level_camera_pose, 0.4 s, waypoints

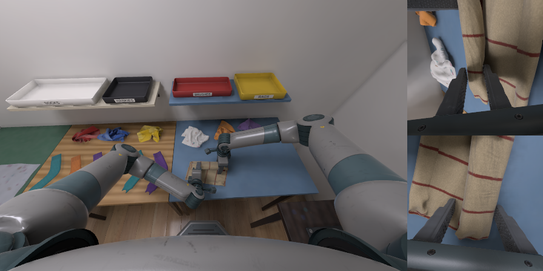R 96 791 373, -3 100 -2, -1 2 100, 70. L -29 777 366, 4 56 83, -1 83 -56, 30. Base. Head 0 52. Camera 807, 0 79 62, 100 0 0
R524698343497600498499502600070 L493694341504556583499583444030 B500500500 E500500

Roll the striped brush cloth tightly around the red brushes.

R524698344496600497499503600064 L493694342504556583500583444030
